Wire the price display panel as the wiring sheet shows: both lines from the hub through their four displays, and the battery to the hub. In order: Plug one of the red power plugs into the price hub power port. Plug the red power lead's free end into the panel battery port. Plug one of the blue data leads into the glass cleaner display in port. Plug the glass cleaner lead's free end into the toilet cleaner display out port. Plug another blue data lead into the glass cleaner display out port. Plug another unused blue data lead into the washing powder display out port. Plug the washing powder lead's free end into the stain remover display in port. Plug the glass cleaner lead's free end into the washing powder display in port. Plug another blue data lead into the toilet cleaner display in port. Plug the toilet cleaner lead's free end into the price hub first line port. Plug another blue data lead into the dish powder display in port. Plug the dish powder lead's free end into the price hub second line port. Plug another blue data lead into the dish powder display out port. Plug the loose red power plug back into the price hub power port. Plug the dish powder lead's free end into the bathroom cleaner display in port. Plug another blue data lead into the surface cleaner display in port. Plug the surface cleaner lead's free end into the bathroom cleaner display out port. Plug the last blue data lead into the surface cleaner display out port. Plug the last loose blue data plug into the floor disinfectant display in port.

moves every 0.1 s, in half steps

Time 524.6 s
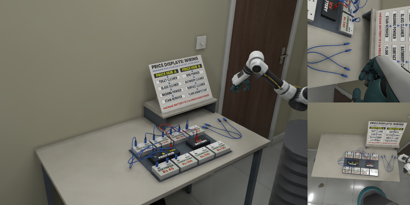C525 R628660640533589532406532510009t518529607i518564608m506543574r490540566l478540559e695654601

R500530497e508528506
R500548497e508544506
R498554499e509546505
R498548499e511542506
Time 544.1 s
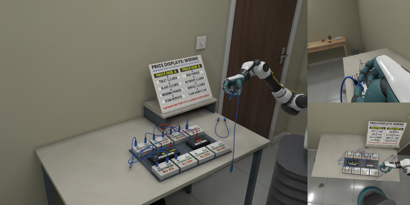C525 R598639578487565425403476496002t517535606i519557608m507545563r490543555l478542550e692663612

R529408502500490513500
R523418503500488513500
R518430509503488512500
R518456535503490512500t502514492i502487491
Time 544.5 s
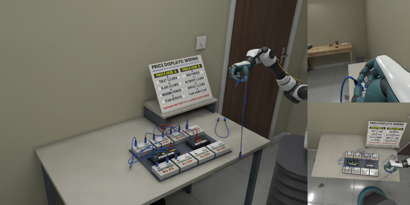C525 R603624579487565425406469489002t517535607i519557608m507545563r490543555l478542550e695650618

R520484562501492511500t501510495i501491494m500500499
R525496578499494507500t501508496i500492495
R525498578
R523498577
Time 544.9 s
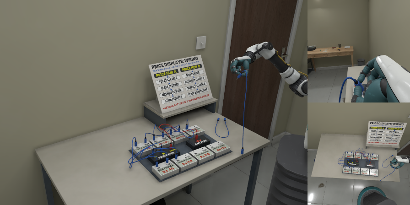C525 R608620595487564425409462484002t517535607i518557608m507545562r490543555l478542550e702641620

R523496577
R523496577
R523498577
R523498577t501510495i502491495m500500501
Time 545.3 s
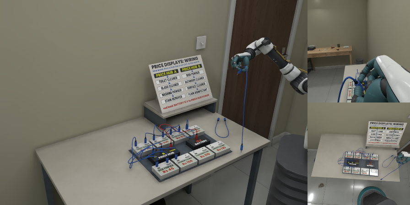C525 R613620610487564425409462484002t518535607i518557608m507545562r490543555l478542550e702639621

R523498577t501509495
R523498577t501511494i502490494
R525498575t502513493i502488493
R525496575t502515492i503486492
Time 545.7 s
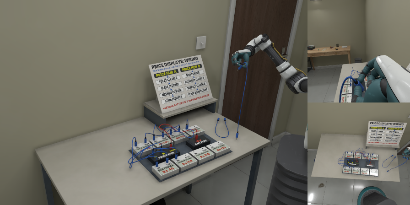C525 R618620629487564424409462484002t518535607i519557608m507545563r490543555l478542550e696638622

R521496570t502516490i503485490
R513498541t503518489i504483489
R506498512
Rt502517490i503485490
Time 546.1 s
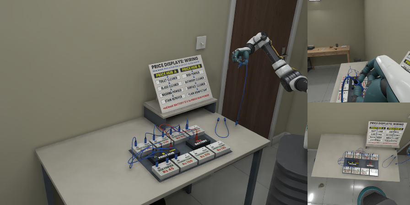C525 R621621639487564424409462484002t518535607i518557608m507545563r490543555l478542550e689636623

Rt501512493i502489493m500500499
Rt501508495i502492495
hold
hold
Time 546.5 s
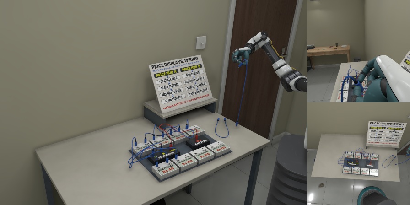C525 R621620639487564425409463484002t518534607i519557608m507545562r490543555l478542550e689636623

Rm500500501
R499496494
hold
hold
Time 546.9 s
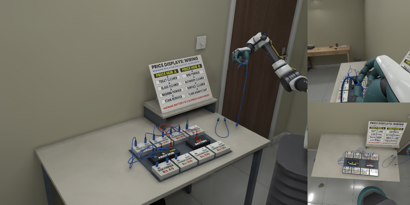C525 R621620639487564425409463484002t518534606i519557608m507545563r490543555l478542550e689636623

hold
hold
hold
R502498494
R498504483
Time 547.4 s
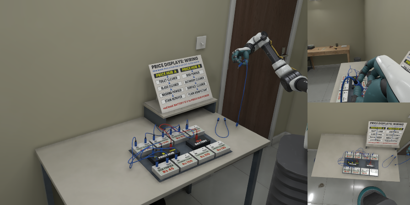C525 R621621639487564425409463484002t518534606i519557608m507545563r490543555l478542550e689636623

R495512468
R490522451
R485532438
R484538434
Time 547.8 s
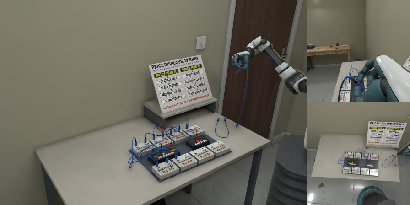C525 R619625632487565425409463484002t518534606i519557608m507545563r490543555l478542550e697639621

R481540437t501511495i501491494
R477544439500502497500t501512494i501489493
R476544440498504496500t501514493i502487492
R475546442498506493500t501516491i503486491
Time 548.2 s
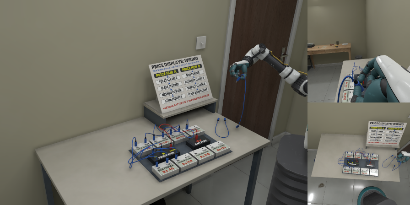C525 R614635617488564424408464485002t518534607i518557608m507545563r490543555l478542550e705642620

R475548445498508493500t502518489i504485489
R471550446497508490500t502519489i504484489
R470550448496508489500
R467550451497510488500
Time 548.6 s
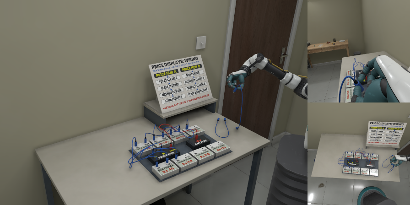C525 R609645608488563424405469490002t518534607i518557608m507545563r490543555l478542550e707647617

R466552453496510486500
R466552456496510486500t501517490i503485490
R463554456496510486500t501516490i503486491
R464554459496512486500t501513492i502488492m500500499
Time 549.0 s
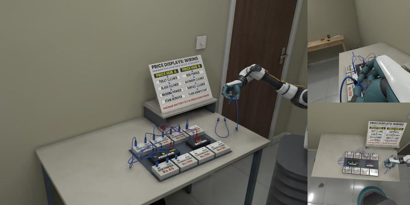C525 R601658597489562422402480498002t518535607i519557608m507545563r490543555l478542550e703659612

R463556460496512486500t501511494i502490494
R463558463496510486500t501510495i499491494
R462558465496510486500t502508496
R462560467496510486500t503510495i499490493
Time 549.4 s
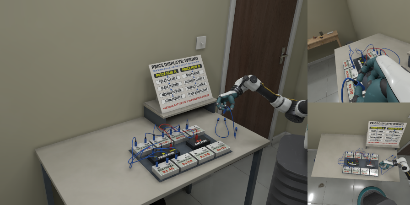C525 R594670590489559420401490506002t517535606i520557608m507545562r490543555l478542550e693675602

R462560467497508488500t503513493i501488492m500500501
R464560472497506490500t502515492i501487492
R464562474499506492500t502516491i499485490
R467566477t503514492i497486491
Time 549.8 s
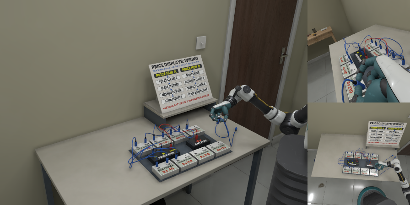C525 R587682585489558419401497511000t517536606i523557608m507545563r490543555l478542550e683686588

R469564478501502496500t504515491i500485489
R474560485501502498500t504517490i503483488
R479554488
R486542492t502515491i502485490
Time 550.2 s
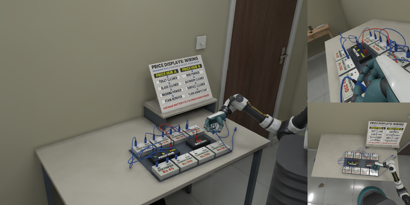C525 R580697582489558419401499513000t519536606i519557608m507545563r490543555l478542550e677691579

R492528494t501511494i502489493m500500499
R497514495t500507496i501493495
hold
Ri501493496
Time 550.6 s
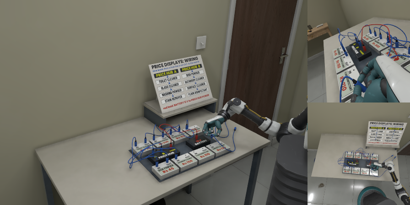C525 R579702581489558420401499513001t519535606i519557607m507545562r490543555l478542550e675692576

R501496498
hold
hold
R499498502503500500500
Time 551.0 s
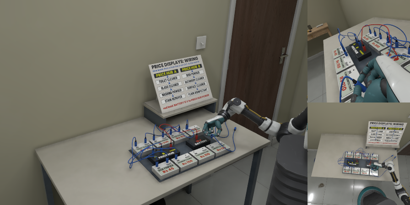C525 R579702581489559420401499513001t519535606i518557608m507545562r490543555l478542550e675692576

R498500503507500501500
R497502508510500500500
R497504508513500500500
R497508508514500501500
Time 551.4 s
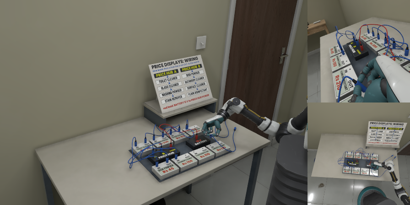C525 R578703583489564424401498513001t519535606i518557608m507545562r490543555l478542550e674692576

R496510505514500501500
R498514503514500501500
R499518502513502500500
R499526502510502500500
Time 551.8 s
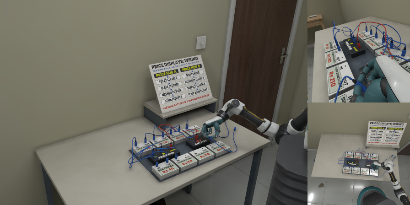C525 R577707585488571431401496513001t519535606i518557608m507545562r490543555l478542550e673693574

R499528502
R500526500
R500518500
R502508504
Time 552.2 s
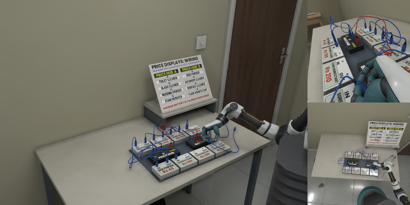C525 R577713585488572431401496513001t519535606i518557608m507545562r490543555l478542550e673693573

R503498512
R505492517
R505486517
R504486514
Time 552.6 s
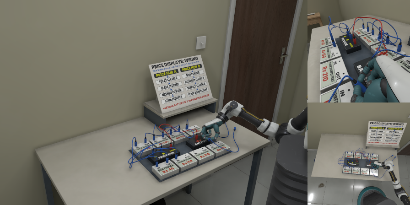C525 R578712588488572431401496513001t519535606i518557608m507545562r490543555l478542550e674692576

R503488510
R501492508
R503492510
R504494508
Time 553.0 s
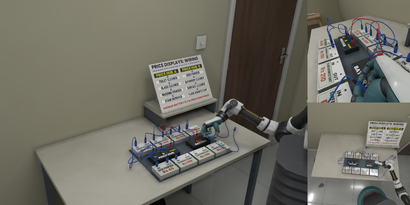C525 R578710591488572431401496513001t519535606i518557608m507545562r490543555l478542550e674691578

R504496508
R502496504
R500494500
R501486493497500500500
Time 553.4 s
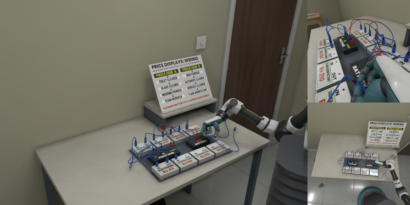C525 R578710593488572431401496513001t519535606i518557608m507545562r490543555l478542550e674690579

R500476487494500501500
R502472478494500501500
R502472468494498501500
R503480464493498499500
